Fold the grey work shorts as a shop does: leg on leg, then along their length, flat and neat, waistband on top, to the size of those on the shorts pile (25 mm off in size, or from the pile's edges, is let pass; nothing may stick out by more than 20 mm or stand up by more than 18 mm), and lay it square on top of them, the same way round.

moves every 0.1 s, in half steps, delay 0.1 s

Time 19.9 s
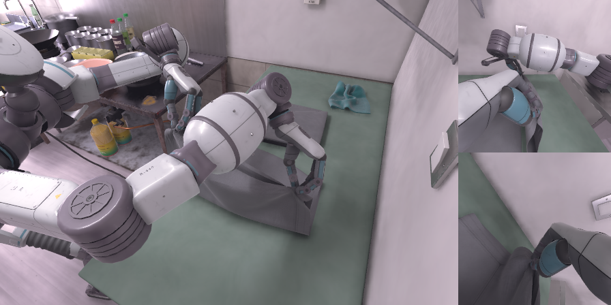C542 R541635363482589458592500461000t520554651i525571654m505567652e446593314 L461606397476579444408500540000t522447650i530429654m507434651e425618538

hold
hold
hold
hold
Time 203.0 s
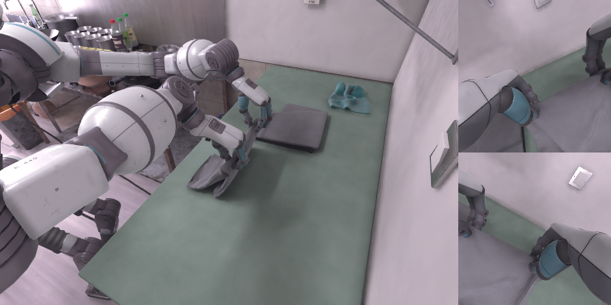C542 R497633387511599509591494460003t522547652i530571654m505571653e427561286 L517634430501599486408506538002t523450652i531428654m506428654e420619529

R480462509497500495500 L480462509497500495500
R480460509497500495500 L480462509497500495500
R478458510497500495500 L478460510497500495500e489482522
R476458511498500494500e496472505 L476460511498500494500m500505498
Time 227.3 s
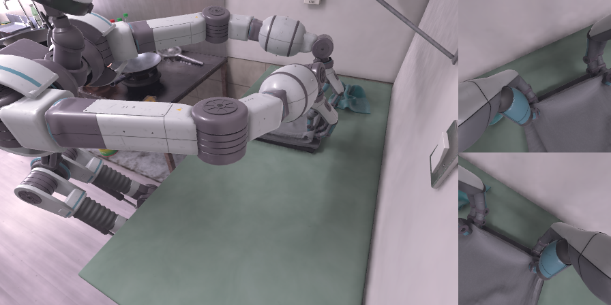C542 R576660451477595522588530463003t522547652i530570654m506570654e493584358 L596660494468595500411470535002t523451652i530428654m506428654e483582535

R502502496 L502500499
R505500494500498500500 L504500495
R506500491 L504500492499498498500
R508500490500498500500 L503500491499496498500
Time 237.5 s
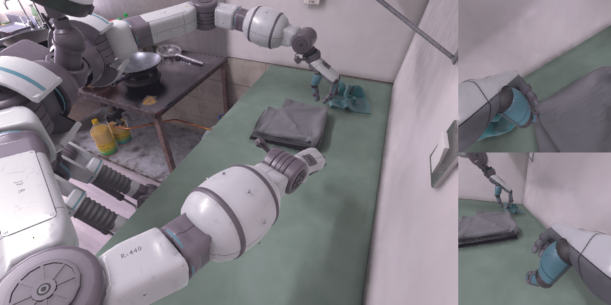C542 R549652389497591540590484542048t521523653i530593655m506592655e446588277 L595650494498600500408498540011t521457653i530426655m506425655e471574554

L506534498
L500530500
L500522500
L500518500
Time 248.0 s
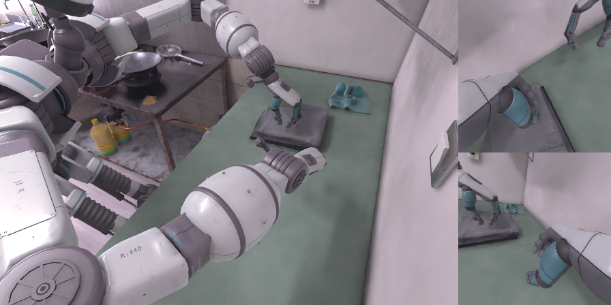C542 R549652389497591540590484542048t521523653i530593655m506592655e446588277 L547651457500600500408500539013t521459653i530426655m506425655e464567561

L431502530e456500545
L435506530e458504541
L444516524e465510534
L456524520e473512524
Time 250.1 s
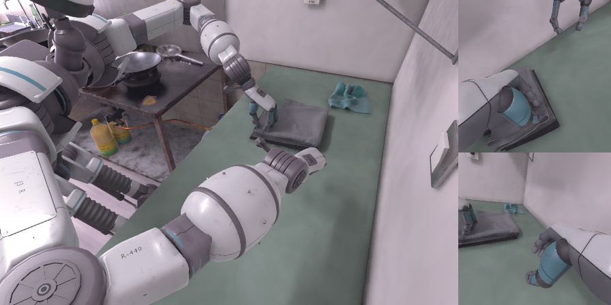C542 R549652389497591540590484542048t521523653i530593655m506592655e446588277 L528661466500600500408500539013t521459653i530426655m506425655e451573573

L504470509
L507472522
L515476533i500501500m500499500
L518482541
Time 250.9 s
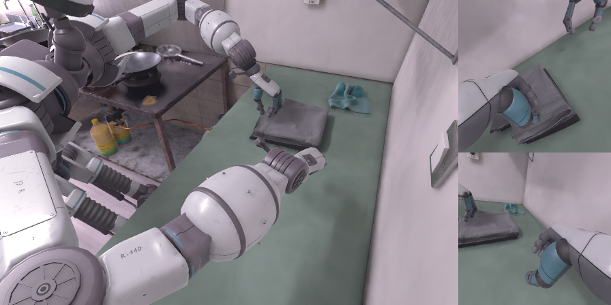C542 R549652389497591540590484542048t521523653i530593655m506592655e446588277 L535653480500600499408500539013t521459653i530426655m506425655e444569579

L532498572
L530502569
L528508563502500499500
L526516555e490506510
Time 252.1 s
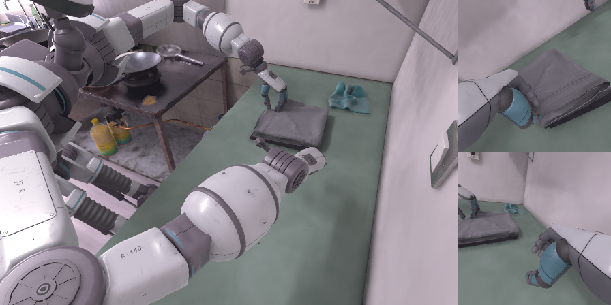C542 R549652389497591540590484542048t521523653i530593655m506592655e446588277 L544661501500600500408500539013t521459653i530426655m506425655e437573583

L500508500
L500508500
L500506500
hold
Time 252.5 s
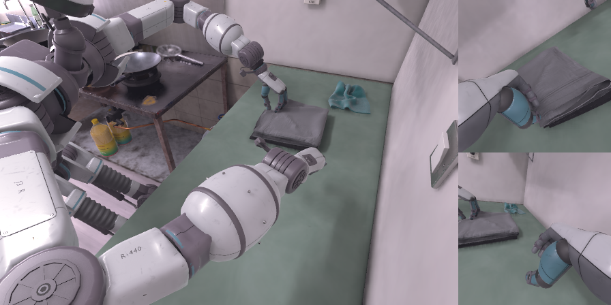C542 R549652389497591540590484542048t521523653i530593655m506592655e446588277 L544663501500600500408500539013t521459653i530426655m506425655e437573583

hold
Li500499500
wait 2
L500494500
L500484500t500499500
L500476500
L503472501
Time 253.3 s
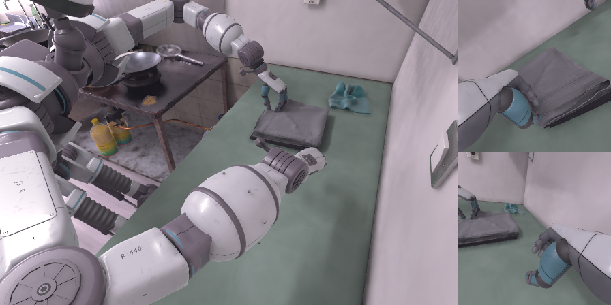C542 R549652389497591540590484542048t521523653i530593655m506592655e446588277 L543661500500600500408500539013t521459653i530425654m506425655e437573583

L509470506t500501500e498486501
L518470512t500501500e499486498
L527476522e503490498
L535484527e507494493
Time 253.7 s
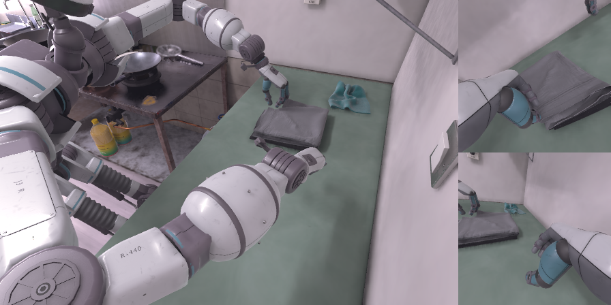C542 R549652389498591540590484542048t521523653i530593655m506592655e446588277 L545655502500600500408500539013t521459653i530425655m506425655e437571583

L546488536e513496491
L553492539e518494488
L558496543
L558498543
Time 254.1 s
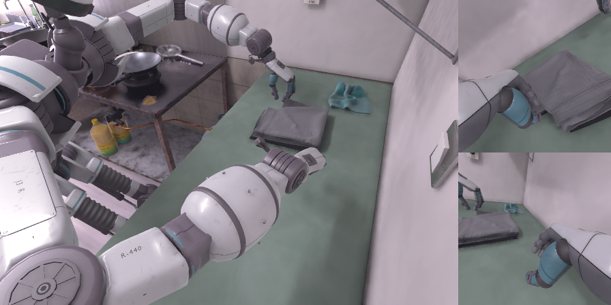C542 R549652389497591540590484542048t521523653i530593655m506592655e446588277 L554653508499600500408499539013t521459653i530425655m506425655e439570582

L554508540
L546518536
L529526524
L512528511
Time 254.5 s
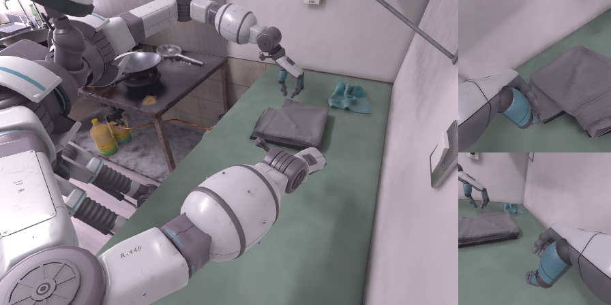C542 R549652389497591540590484542048t521523653i530593655m506592655e446588277 L566655517499600500408499539013t521459653i530425655m506425655e444572578

L503524501
L500520500e503500498
L499518498
L500516500
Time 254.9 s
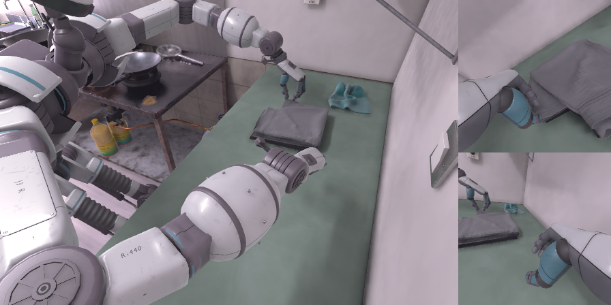C542 R549652389497591540590484542048t521523653i530593655m506592655e446588277 L566659518500600500408500539013t521459653i530425655m506425655e445573578

L500512500
L500510500
L500508500
L500506500
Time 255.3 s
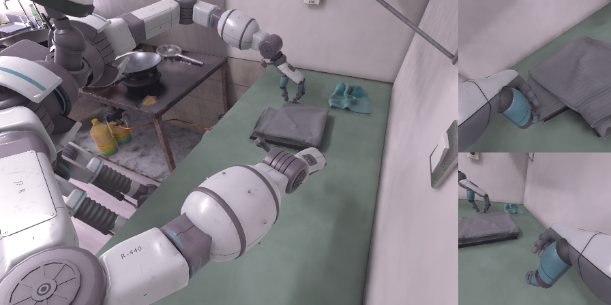C542 R549652389497591540590484542048t521523653i530593655m506592655e446588277 L566662518500600500408500539013t521459653i530425655m506425655e446573577

hold
hold
hold
L500494500
L500486500
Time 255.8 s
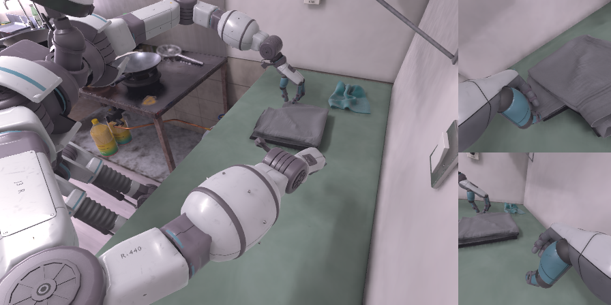C542 R549652389497591540590484542048t521523653i530593655m506592655e446588277 L566663518500600500408500539013t521459653i530425655m506425655e446574577

L500476500
L500472500t500501500i500499500m500499500
L500472500
L500474500t500502500i500498500m500498500
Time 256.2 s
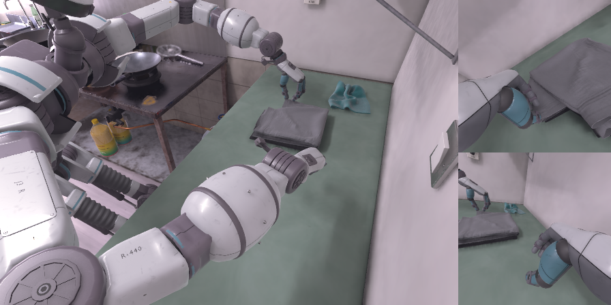C542 R549652389497591540590484542048t521523653i530593655m506592655e446588277 L566659518500600500408500539014t521459653i530425655m506425655e445573578

L498470501501502502500t500503500i500497500m500497500
L498464501t500502500i500499500m500498500e498484501
L497460502499502503500t500504500i500496500m500496500e496482501
L497456502499502503500t500501500i500499500m500499500e494484502
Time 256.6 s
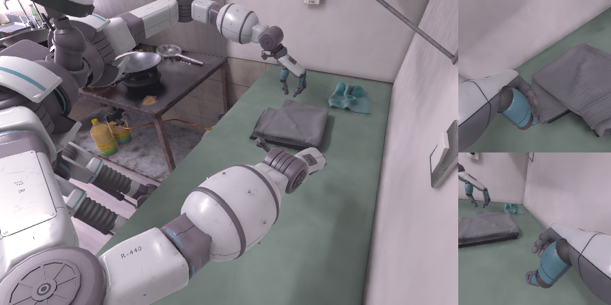C542 R549652389497591540590484542048t521523653i530593655m506592655e446588277 L566652518499600501408499540019t521462653i530422655m506422655e444571578

L496452505502506503500t500504500i500495500m500496500e494484502
L493452505503508505500t500501500i500499500m500499500e496484501
L490448507503508505500t500505500i500496500m500496500e494482502
L487450509502508506500t500501500i500499500m500499500
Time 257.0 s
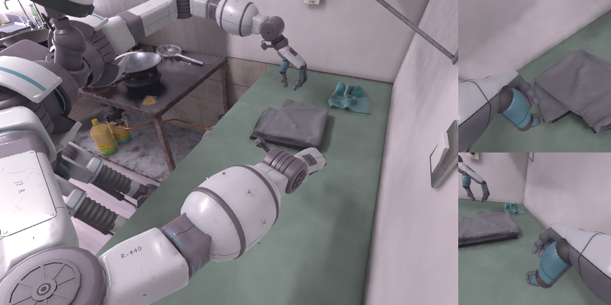C542 R549652389497591540590484542048t521523653i530593655m506592655e446588277 L565642519497600502410496544025t521465653i530419655m506419655e443566579

L485452510502508506500t500504500i500496500m500496500
L483458511503508505500t500501500i500499500m500499500
L485462510503508505500t500504500i500496500m500496500
L487466509502506506500t501501500i500499500m500499500
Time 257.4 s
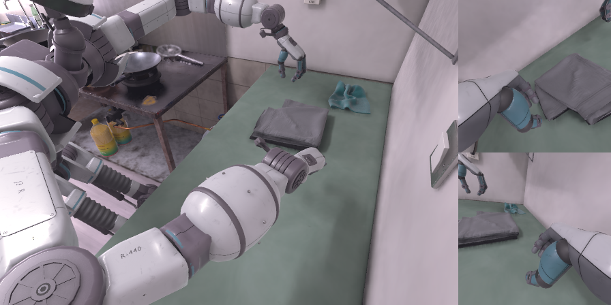C542 R549652389497591540590484542048t521523653i530593655m506592655e446588277 L562633521494600504413493548031t521468653i530416655m506416655e441565580

L488472508501504504500t501504500i500496500m500496500
L490478507502504503500t500507500i500494500m500494500
L492488503t500510500i500490500m500490500
Lt500509500
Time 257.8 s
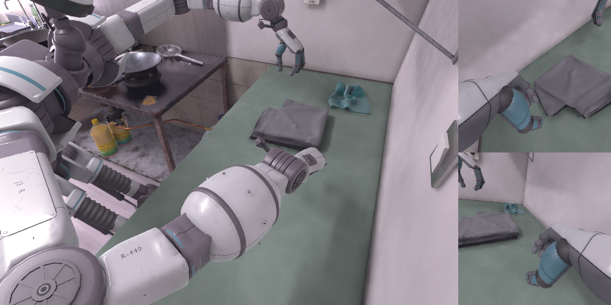C542 R549652389497591540590484542048t521523653i530593655m506592655e446588277 L559627523491599505415490552042t521473653i530411655m506411655e439563581

L500500500i500495500m500495500
hold
L500500500t500499500i500501500m500501500
L494506492t500499500i500501500m500501500
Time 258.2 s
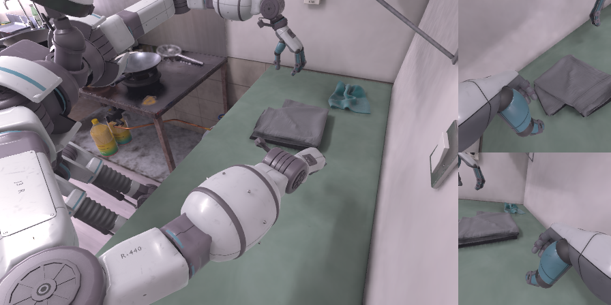C542 R549652389497591540590484542048t521523653i530593655m506592655e446588277 L559627523491599506415489552055t521480653i530404655m506404655e439563581

L492510484499498498500t500497500i500502500m500502500e498498501
L486516476t500497500e497498502
L484516472498496497500t500492499i500504499m500502499e495500503
L481522469498496497500t500498500i500503500m500503500e495502503
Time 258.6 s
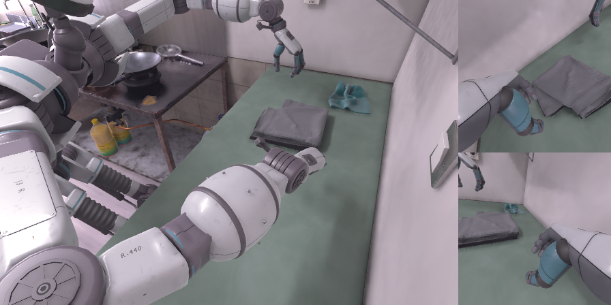C542 R549652389497591540590484542048t521523653i530593655m506592655e446588277 L557629519492600505414490551051t521477653i530406655m506406655e438563581

L480526467498496497500t500499500i500501500m500501500
L480528463498496497500t500495500i500504500m500503500
L477534460498494497500t500499500i500502500m500502500
L477536460498494497500t500496500i500504500m500505500
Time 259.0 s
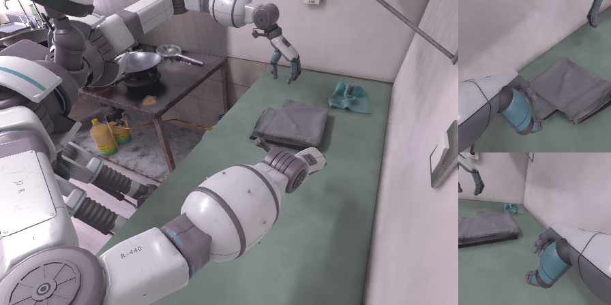C542 R549652389497591540590484542048t521523653i530593655m506592655e446588277 L553634512494600503413493548043t521473653i530410654m506409654e437565582

L476538461498494497500t500497500i500504500m500505500
L476540461497496495500m500505500
L477540463497496495500t500496500i500505500m500505500e502504499
L480540463498494497500m500505500
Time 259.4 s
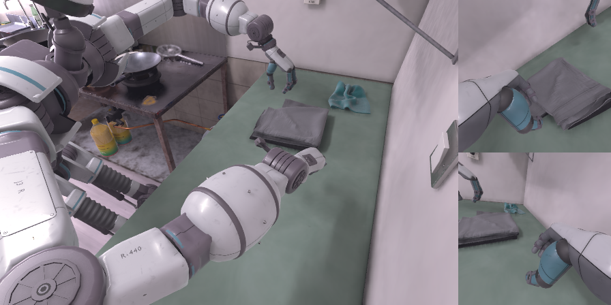C542 R549652389497591540590484542048t521523653i530593655m506592655e446588277 L548642504497600502411496545035t522469653i530414654m506414654e437566582

L480538463498494497500t500496500i500505500m500505500
L479538466498496497500i500504500m500505500
L481538472498496497500t500495500i500504500m500505500
L486538480499496498500i500504500m500505500
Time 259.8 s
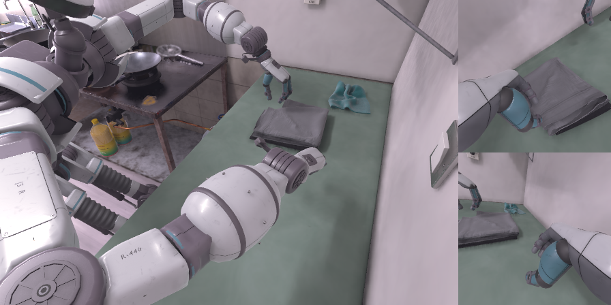C542 R549652389497591540590484542048t521523653i530593655m506592655e446589277 L545649497499600500409499542026t522466653i530419654m506420654e438568582

L492534488i500504500m500505500
L497530495500498500500t500496500i500504500m500503500
L499528498i500503500
L500524500t500499500i500500501
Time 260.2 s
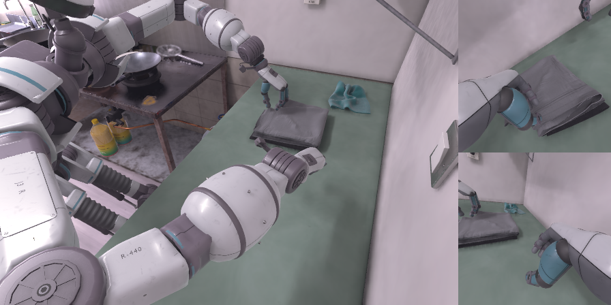C542 R549652389497591540590484542048t521523653i530593655m506592655e446589277 L543657494499600500408499539016t522461653i530424654m506426654e440571581

L500520500t500496499i500503499m500502499
L500518500t499500500i500501500m500501500e505500497
L500514500t500498500i500503499
L500510500t500494499i500505499m500502500
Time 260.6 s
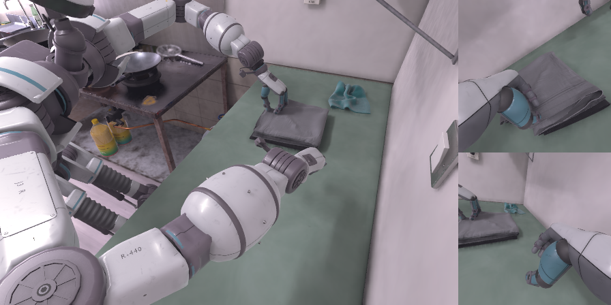C542 R549652389497591540590484542048t521523653i530593655m506592655e446588277 L543661494499600500408499539011t522459653i530426654m506427654e440572581

L499512498t501488497i500508498m500504499
hold
L500502500t500496499i500503499
Lt500502501i500500501
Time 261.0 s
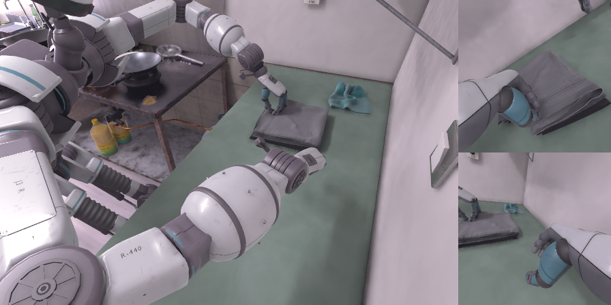C542 R549652389497591540590484542048t521523653i530593655m506592655e446588277 L543663494500600500408500539000t522449651i530433653m506430654e441572581

Lt499504501i500498501
Lt500504501
hold
Lt500503501m500500501
Li500499501
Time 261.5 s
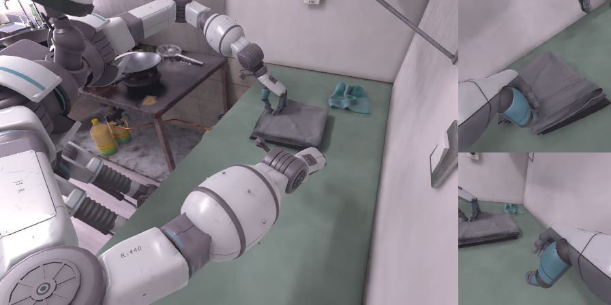C542 R549652389497591540590484542048t521523653i530593655m506592655e446588277 L543663494500600500408500539002t522453652i530432653m506430654e441572581

L498500501t499503501i500498501
L497500502
L495500503
L494500502
hold
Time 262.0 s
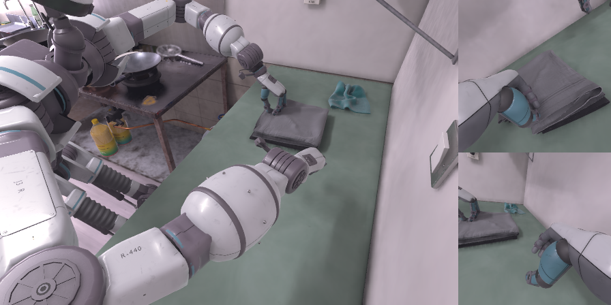C542 R549652389497591540590484542048t521523653i530593655m506592655e446588277 L542662495500600500408500539005t521455652i530430654m506430654e440572581

L498502501
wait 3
L498500501
L497500502
L494500502
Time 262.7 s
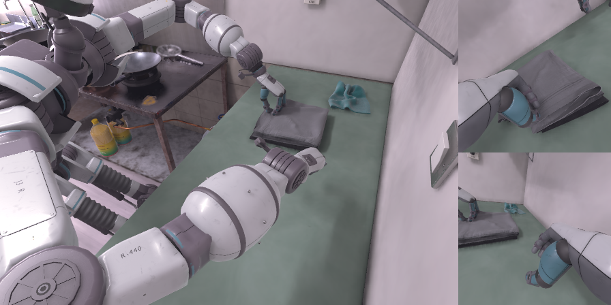C542 R549652389497591540590484542048t521523653i530593655m506592655e446588277 L542663495500600500408500539005t521455652i530430654m506430654e440572581

L494500502
L495500503
L497502502
hold
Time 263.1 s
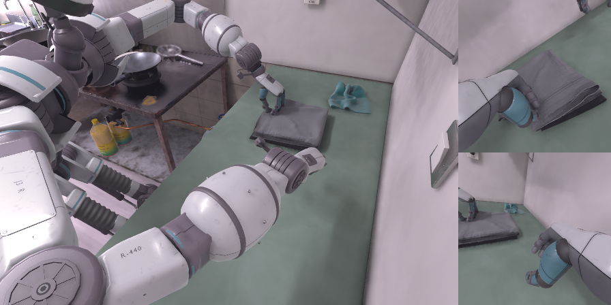C542 R549652389497591540590484542048t521523653i530593655m506592655e446588277 L541662495500600500408500539005t521455652i530429655m506430654e439573582

hold
L498500501
hold
hold
hold
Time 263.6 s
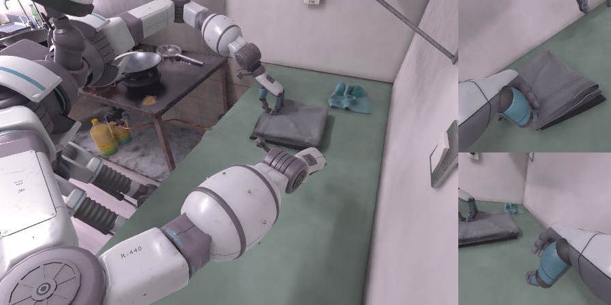C542 R549652389497591540590484542048t521523653i530593655m506592655e446588277 L540662495500600500408500539005t521455652i530429655m506430654e438573582

L500496500
L500490500
L500480500
L500472500
L501468502t500502501i500499500m500498500
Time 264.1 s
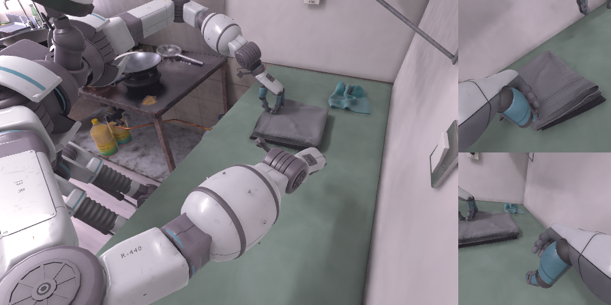C542 R549652389497591540590484542048t521523653i530593655m506592655e446588277 L540660495500600500408500539005t521456653i530429655m506430654e437572583

Re500502500 L505468504500502500500i500498500e496484501
L507464507501502502500t500505500i500494500m500493500e496478501
L510458510501502502500t500501500i500498500m500498500
L512454514501502502500t500503500i500496500m500495500
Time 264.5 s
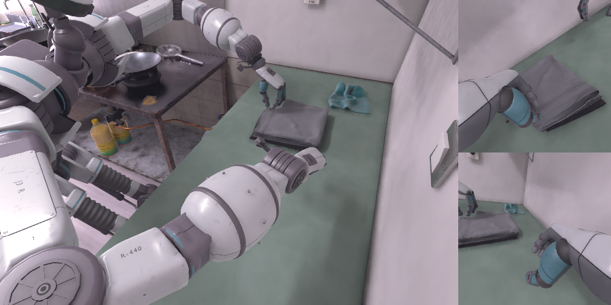C542 R549652389497591540590484542048t521523653i530593655m506592655e446588277 L541654496499600500408499540010t521458653i530427654m506427654e437569583

L512454518501504502500t500501500i500499500m500499500
L516454523502504503500t500504500i500495500m500495500
L519454528502506506500t500501500i500499500m500499500
L525452534502506506500t500504500i500496500m500496500
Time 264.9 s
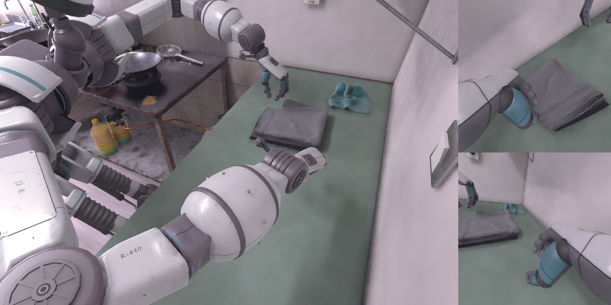C542 R549652389497591540590484542048t521523653i530593655m506592655e446588277 L544643501498600501410497543018t521461653i530423654m506422654e435566583

L528456537503506505500t500501500i500499500m500499500e504482495
L531458542502506503500t500505500i500495500m500495500e502482496
L530460545502506503500t501501500i500499500m500499500
L532466546502506503500t501504500i500496500m500496500
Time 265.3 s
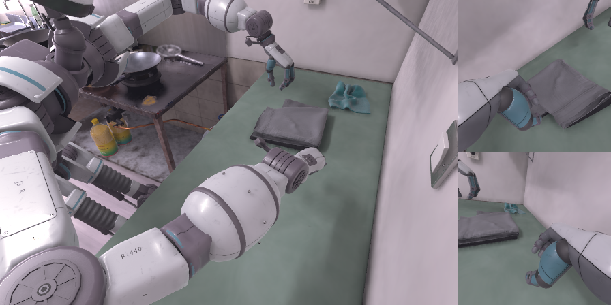C542 R549652389497591540590484542048t521523653i530593655m506592655e446588277 L549634509494600503412494547025t521464653i530419654m506419654e436563583

L532472546502506503500t500501500i500499500m500499500
L532478543502506503500t500505500i500495500m500496500
L528484541502504503500t500501500i500499500m500499500
L524486535502504503500t500504500i500496500m500496500
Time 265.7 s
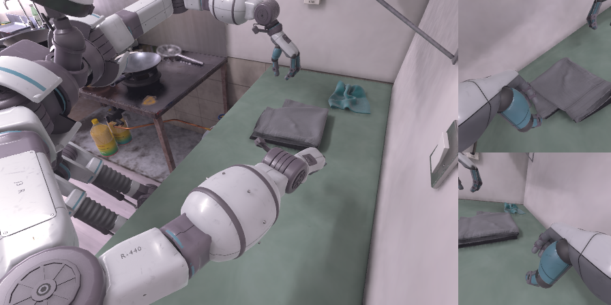C542 R549652389497591540590484542048t521523653i530593655m506592655e446588277 L555629518492600504414491551031t521468653i530416654m506416654e438563581

L519488531t500506500i500494500m500494500
L511494517t500510500i500490500m500490500
L505498507t500510500i500490500m500490500
hold
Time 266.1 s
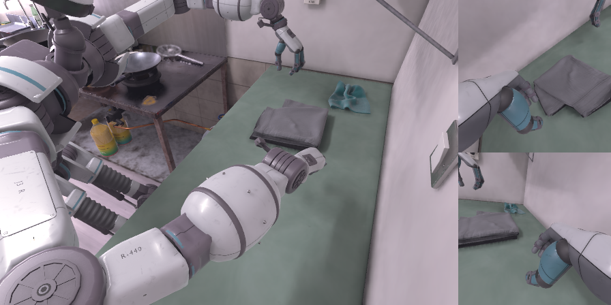C542 R549652389497591540590484542048t521523653i530593655m506592655e446588277 L558627523491599505415490552042t521473653i530410655m506410654e439563581

hold
hold
hold
hold
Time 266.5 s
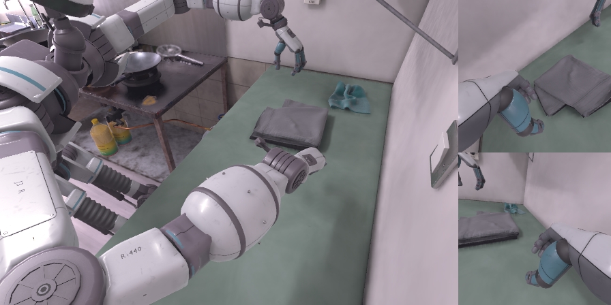C542 R549652389497591540590484542048t521523653i530593655m506592655e446588277 L559627523491599505415490551055t521480653i530404655m506404655e439563581

hold
hold
hold
hold
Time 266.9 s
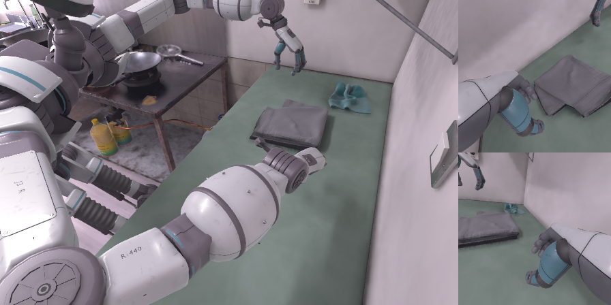C542 R549652389497591540590484542048t521523653i530593655m506592655e446588277 L559627523491599505415490551055t521480653i530404655m506404655e439563581

hold
hold
hold
hold
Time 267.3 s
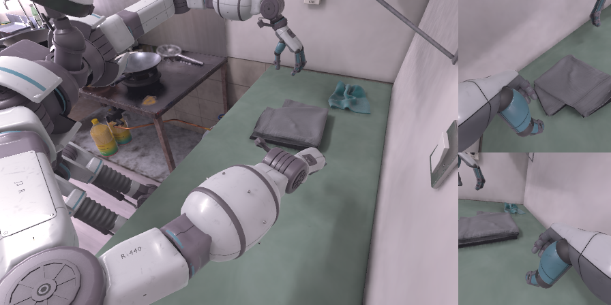C542 R549652389497591540590484542048t521523653i530593655m506592655e446588277 L559627523491599505415490551055t521480653i530404655m506404655e439563581

done
